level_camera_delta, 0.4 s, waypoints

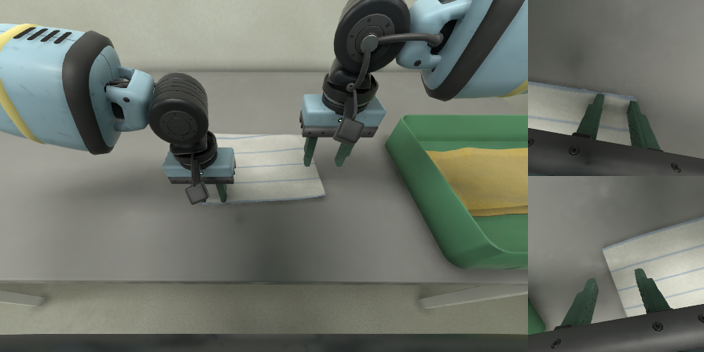R 115 278 263, 0 100 1, -100 0 0, 51. L -109 358 230, 0 100 0, -100 0 0, 32. Base. Head 0 52. Camera 372, 0 78 62, 100 0 0

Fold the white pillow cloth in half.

R500500500 L507502499500499500481 B500500500
